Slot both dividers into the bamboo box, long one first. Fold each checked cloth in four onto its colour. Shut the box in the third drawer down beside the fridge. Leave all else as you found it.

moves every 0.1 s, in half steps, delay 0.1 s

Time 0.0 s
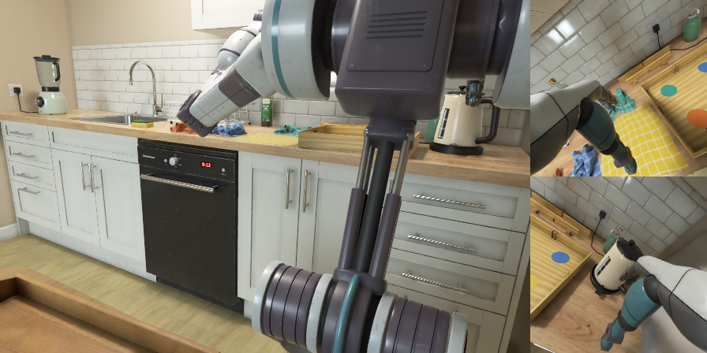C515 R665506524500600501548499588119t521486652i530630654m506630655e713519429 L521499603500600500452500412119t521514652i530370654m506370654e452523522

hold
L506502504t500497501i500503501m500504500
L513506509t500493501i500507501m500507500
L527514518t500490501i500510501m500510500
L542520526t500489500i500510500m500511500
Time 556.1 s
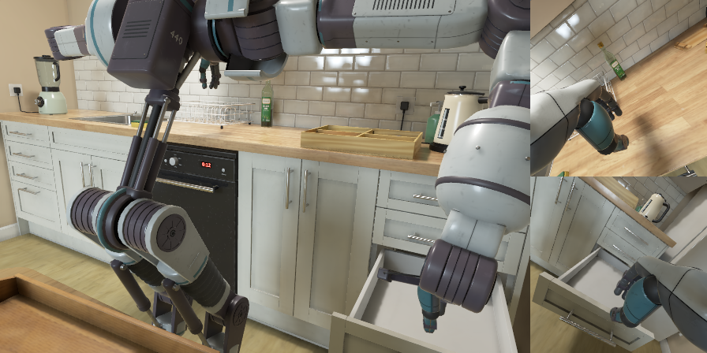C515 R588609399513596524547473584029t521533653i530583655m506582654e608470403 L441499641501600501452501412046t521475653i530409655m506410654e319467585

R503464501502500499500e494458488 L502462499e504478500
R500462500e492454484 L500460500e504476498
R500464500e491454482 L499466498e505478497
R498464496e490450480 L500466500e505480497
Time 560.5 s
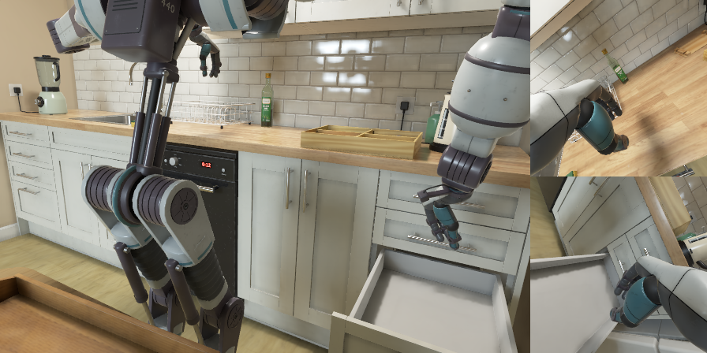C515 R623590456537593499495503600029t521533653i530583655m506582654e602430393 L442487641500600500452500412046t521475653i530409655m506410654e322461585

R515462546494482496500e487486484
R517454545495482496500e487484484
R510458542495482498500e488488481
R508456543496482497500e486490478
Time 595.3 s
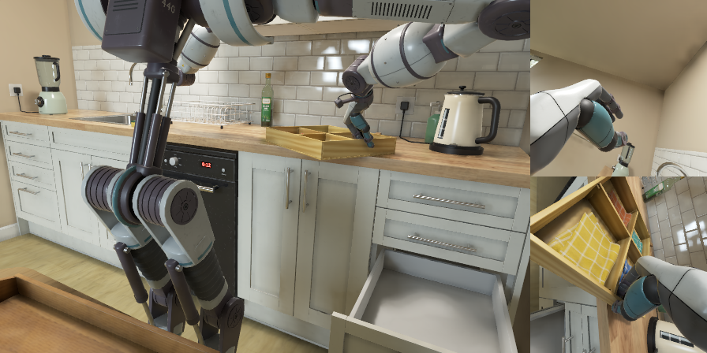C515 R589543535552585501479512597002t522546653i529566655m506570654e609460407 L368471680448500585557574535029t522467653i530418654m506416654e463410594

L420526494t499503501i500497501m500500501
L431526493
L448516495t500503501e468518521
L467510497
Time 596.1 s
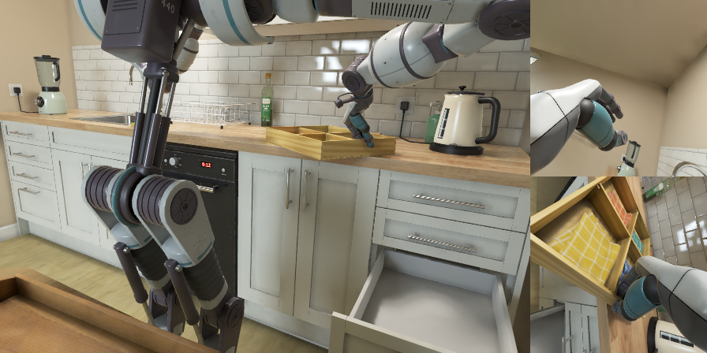C515 R589543535552585501479512597002t522546653i529567655m506570654e609460407 L346478678449500586558574535030t521467653i530417655m506417655e447415604

hold
Le533526494
Le565554487
L505502502e577570483
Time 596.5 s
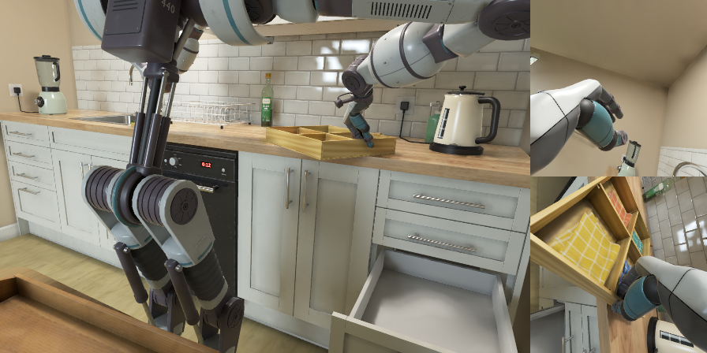C515 R589543535552585501479512597002t522546653i529567655m506570654e609460408 L346478678449500586558574535030t522467653i530417655m506417655e449416603

L507498501e572572479
L504500500500500500500e567578477
L503498501e561578475
Le557584475
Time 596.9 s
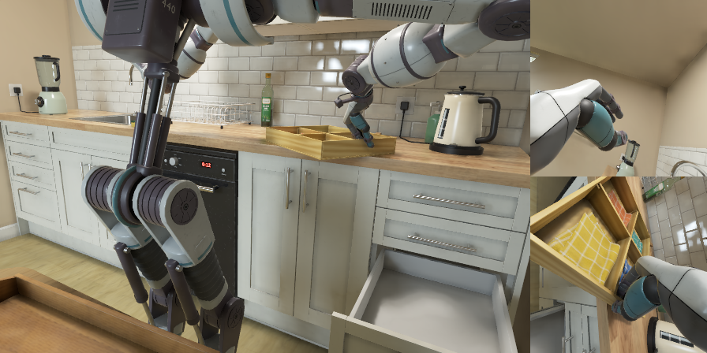C515 R589543535552585501479512597002t522546653i529567655m506570654e609461408 L346478678449500586558574534030t522467653i530417655m506417655e467436598

L504500500e551586472
Le544584471
L504500500e536586470
Le532590470
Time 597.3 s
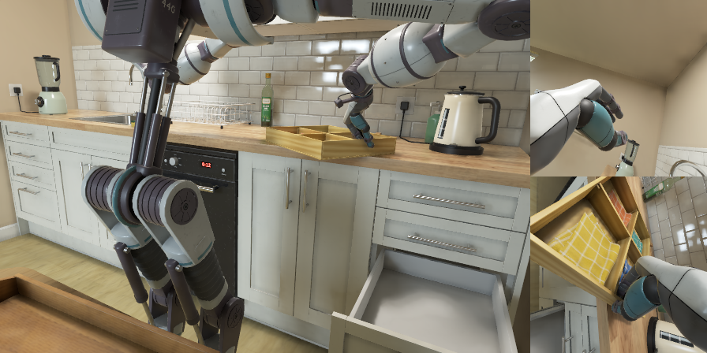C515 R589543535552585501479512597002t522546653i529567655m506570654e609460408 L346478678449500586558574534030t522467653i530417655m506417655e475450594

Le525588469
L503502501500500500500e520586469
Le516586469
L504502500e509586469
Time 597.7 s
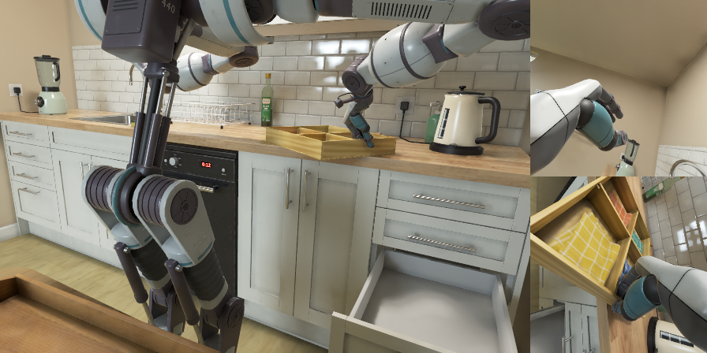C515 R589543535552585501479512597002t522546653i529567655m506570654e609460408 L346478678449500586558574534030t522467653i530417655m506417655e480469587

Le504582469
L502500499e498578470
L502504499e494578471
L502502499500500500500e490574471
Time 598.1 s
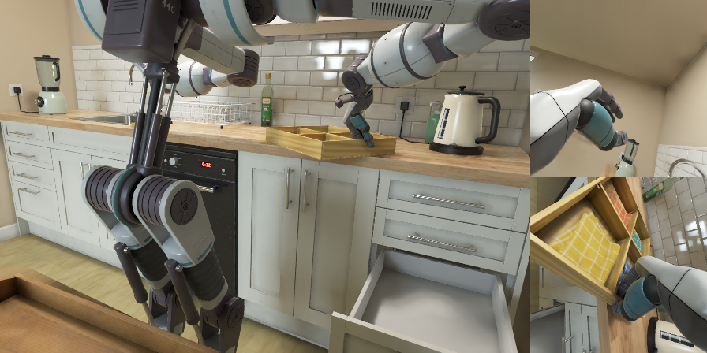C515 R589543535552585501479512597002t522546653i529567655m506570654e609461408 L346478678449500586558574534030t522467653i530417655m506417655e481487581

Le486570473
L500500500e484562477
Le482558478
L500502500e480554479
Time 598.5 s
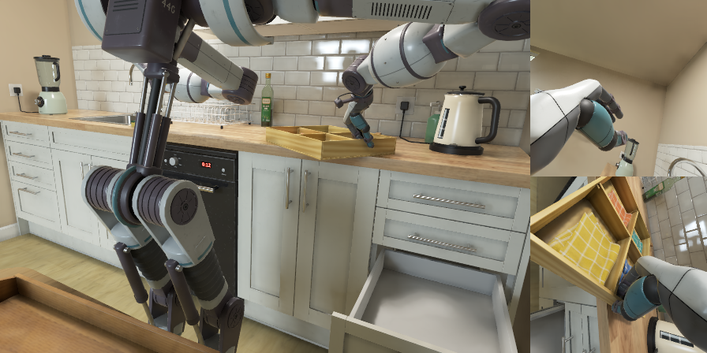C515 R589543535552585501479512597002t522546653i529567655m506570654e609461408 L346478678449500586558574534030t522467653i530417655m506417655e479502575

Le481548480
L500502500e483540484
Le490524489
hold
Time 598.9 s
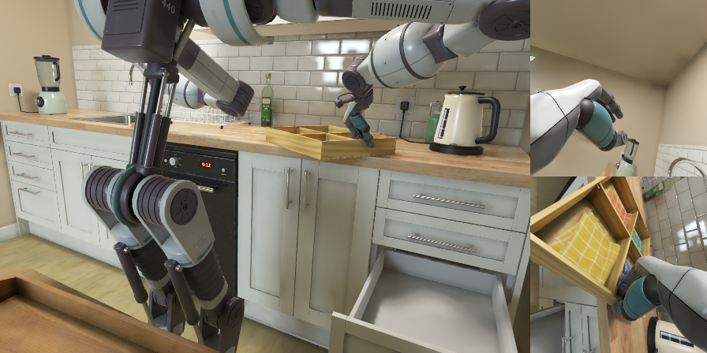C515 R589543535552585501479512597002t522546653i529567655m506570654e609461407 L346478678449500586558574535030t522467653i530417655m506417655e474514570

hold
hold
Le495512494
Le486530487
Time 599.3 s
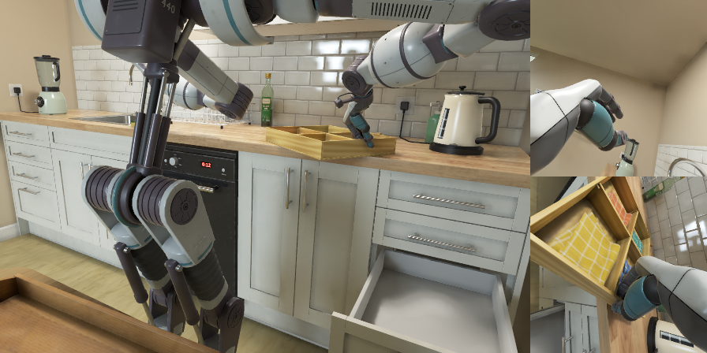C515 R589543535552585501479512597002t522546653i529567655m506570654e609460408 L346478678449500586558574535030t522467653i530417655m506417655e474514570

L500502500e480540483
Le480540483
L502500499500500500500e479534486
Le479532486
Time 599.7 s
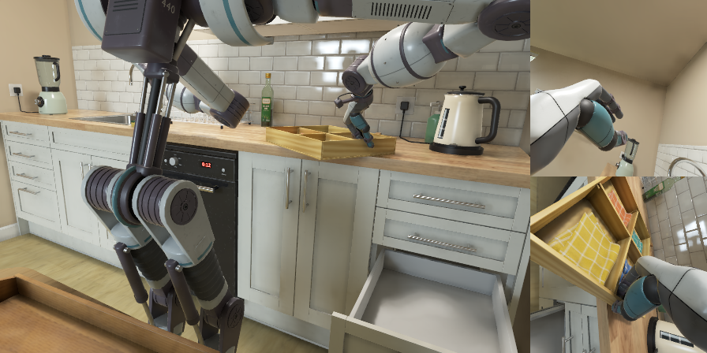C515 R589543535552585501479512597002t522546653i529567655m506570654e609461407 L346478678449500586558574535030t522467653i530417655m506417655e470521567

Le479530486
Le480526488
L500502500e481526489
Le481526489
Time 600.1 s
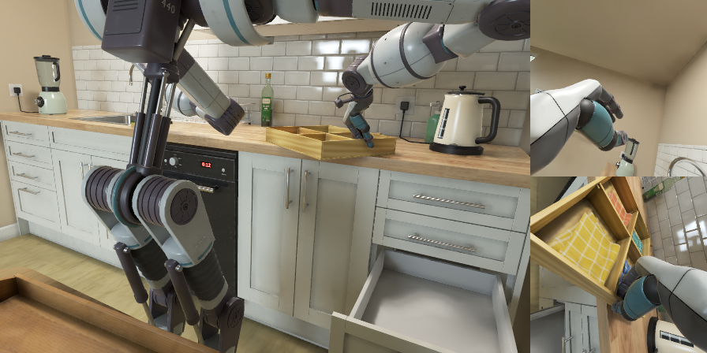C515 R589543535552585501479512597002t522546653i529567655m506570654e609461407 L346478678449500586558574535030t522467653i530417655m506417655e466527564

Le478524489
L500498500500500500500e479522490
Le479522490
Le478524489
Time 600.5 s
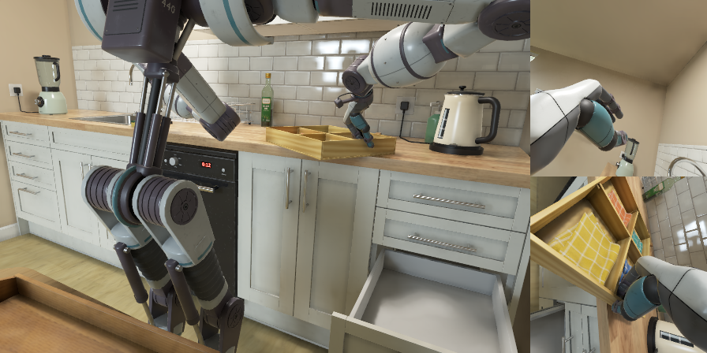C515 R589543535552585501479512597002t522546653i529567655m506570654e609460407 L346478678449500586558574535030t522467653i530417655m506417655e462532562

Le477522489
L500502500e477524489
Le474524489
L500502500e471526488
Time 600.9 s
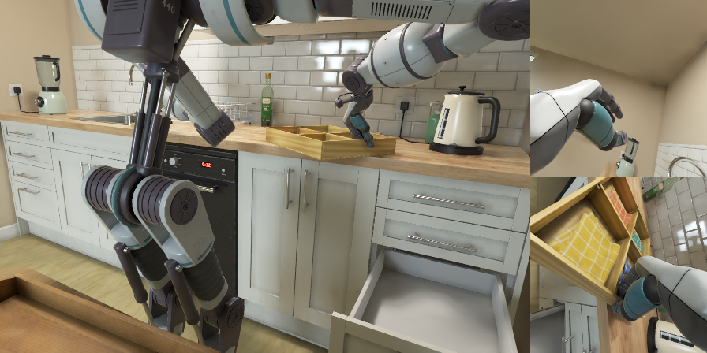C515 R589543535552585501479512597002t522546653i529567655m506570654e609461407 L346478678449500586558574535030t522467653i530417655m506417655e456538559

Le469526487
Le464528487
Le460530487
L500502500e456532484
